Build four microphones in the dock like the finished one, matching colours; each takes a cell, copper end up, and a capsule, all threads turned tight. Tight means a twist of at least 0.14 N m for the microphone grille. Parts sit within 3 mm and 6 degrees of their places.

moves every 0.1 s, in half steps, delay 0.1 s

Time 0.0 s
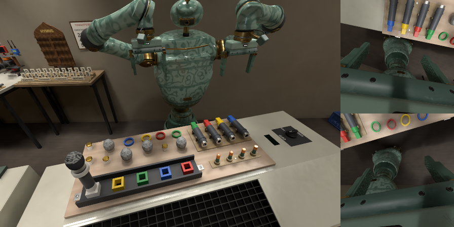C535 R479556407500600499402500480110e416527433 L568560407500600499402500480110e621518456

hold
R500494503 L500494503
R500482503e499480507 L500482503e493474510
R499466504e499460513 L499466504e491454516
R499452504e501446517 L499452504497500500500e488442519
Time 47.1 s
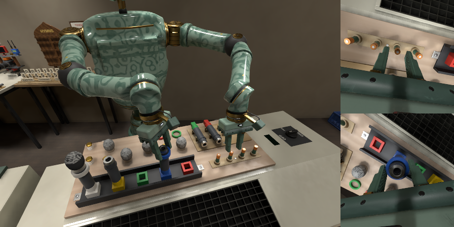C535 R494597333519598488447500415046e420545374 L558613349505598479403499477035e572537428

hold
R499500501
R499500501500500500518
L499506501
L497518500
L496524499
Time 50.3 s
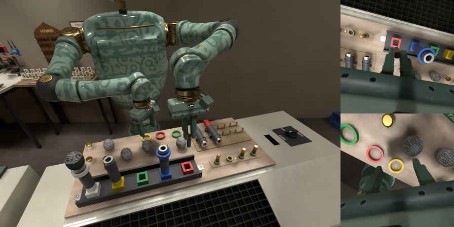C535 R472617381503600497447500415064e398557372 L509582337505598479403500477013e547520405

R488538513 L416462480
R496518504 L443486489499500501500
R499508501 L473508494
R501502501 L493512499
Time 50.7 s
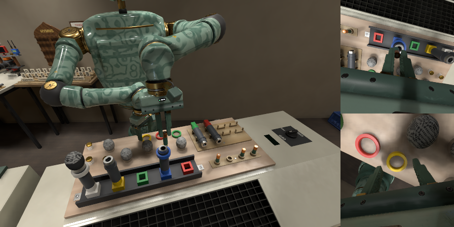C535 R469624384501600499447500415064e398560373 L494577333505598479403499477013e537518400

L497506500
hold
hold
hold
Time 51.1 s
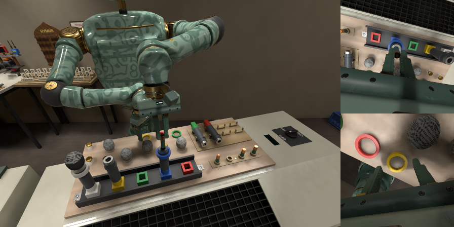C535 R469624384501600499447500415064e398560373 L493578333504598479403499477013e537519400

hold
hold
hold
L499502501
L499506504
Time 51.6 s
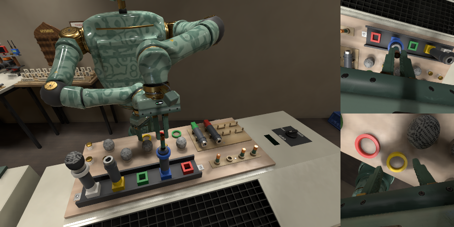C535 R469624384501600499447500415064e398560373 L493578333504598479403499477013e537519400

L499508504
L499510504
L500510503499502499500
L501510501
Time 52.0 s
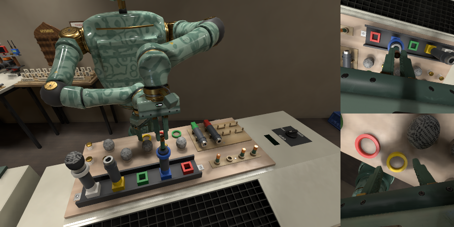C535 R469624384501600499447500415064e398560373 L493581334504598478403499477013e537520400

L500510500500500500500
L499512501
L499510501
L500510503
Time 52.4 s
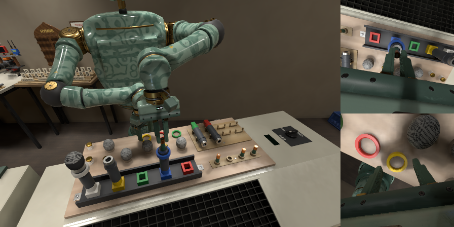C535 R469624384501600499447500415064e398560373 L493583334504598478403499477013e537521400

L501510501
L500512500
L500512500
L499510501
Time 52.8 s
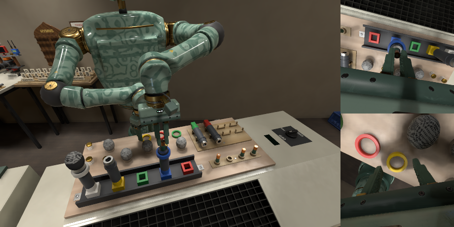C535 R469624384501600499447500415064e398560373 L493586334504598478403499477013e537523400

L499510501
L499510501
L501510501
L501510501
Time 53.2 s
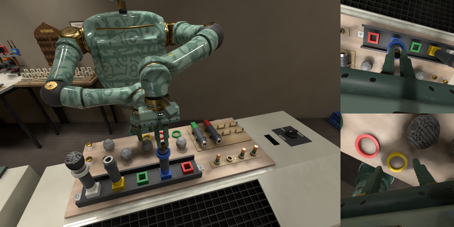C535 R469624384501600499447500415064e398560373 L493589334504598478403499477013e537524400

L499510501
L499510501
L499510501
L501510501
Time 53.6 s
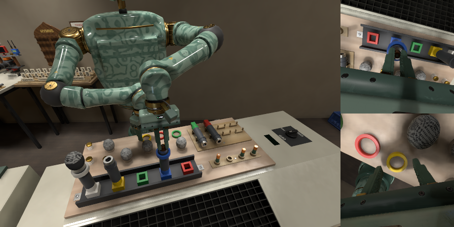C535 R469624384501600499447500415064e398560373 L493591334504598478403499477013e537525400

L501510501
L500498500
hold
hold
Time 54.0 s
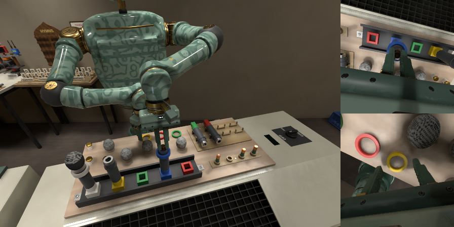C535 R469624384501600499447500415064e398560373 L493591333504598478403499477013e537525400

hold
hold
hold
R499512501 L500500500500500500518
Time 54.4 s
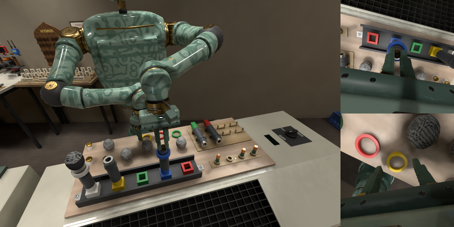C535 R469624384501600499447500415064e398560373 L493591334504598478403499477013e537525400

R500524503
R500528503
R499524501
R499516501
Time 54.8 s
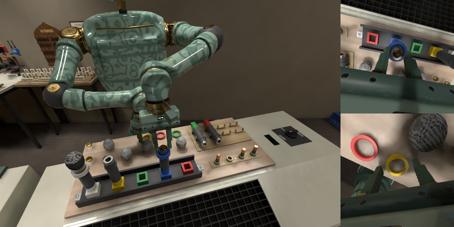C535 R469629384501600499447500415064e398563375 L493591333504598478403499477031e537526400

R500508500
hold
R501500501
R501500501500500500460
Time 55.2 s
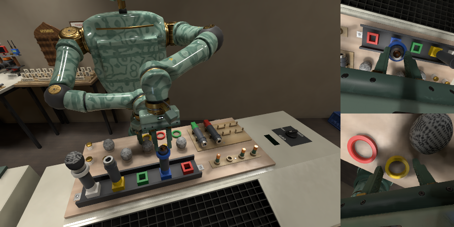C535 R469631384501600499447500415064e398564375 L493591333504598478403499477031e537526400

R499500501500500500460
R499498501500500500460
R499498501500500500490
R500498500500500500490
R500500500500500500490
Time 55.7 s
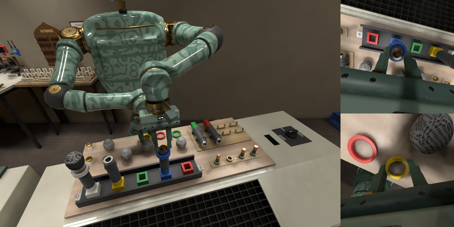C535 R469631384501600499447500415045e398564375 L493591333504598478403499477031e537526400

hold
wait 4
R500484500 L500486503
R500466500 L503474506501500501500
R499438499 L514476521509500502500
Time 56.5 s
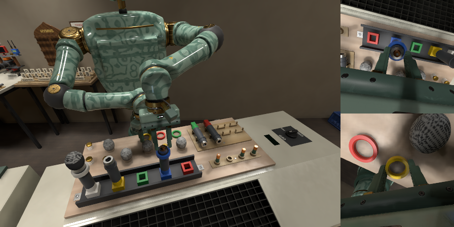C535 R469627384501600499447500415045e398562374 L493588334504598479403499477031e537524400

R495418490 L526490540520500505505
R488418459 L541512559529500507500
R481428432 L550530570534500507504
R476440413 L553540575537500507500
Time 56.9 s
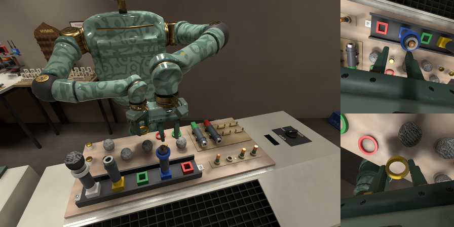C535 R467611376501600499447500415045e394551369 L501590345500600497403499477038e545524403

R474446406 L553540575536500508503
R473448405e476474494 L553540575536500508500
R473446405 L553540578536500508504
R473450408 L553538578536500508500
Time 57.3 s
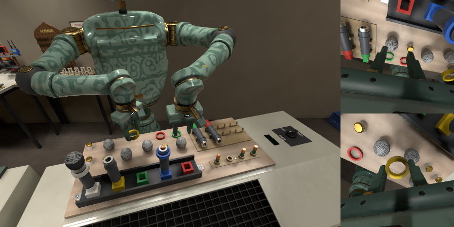C535 R461598353501600499447500415045e389544368 L513599363493597525403499477045e553529408

R473448405 L555536577537500507503
R473448405 L554536574537500507500
R474450406499500499500 L552536574536500508503
R475466412 L550536570533500508500
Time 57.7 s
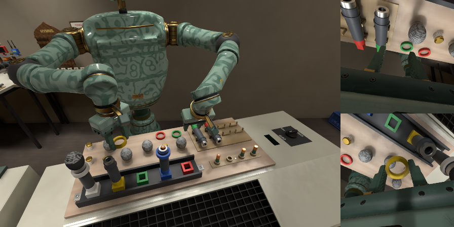C535 R456589335501600500447500415045e389538367 L523606376488588546403499477051e558535413

R478484423 L544534562530500506500
R488506451 L529530540519500503500
R496520480 L512524516507500501500
R499518499 L503516506503500500500
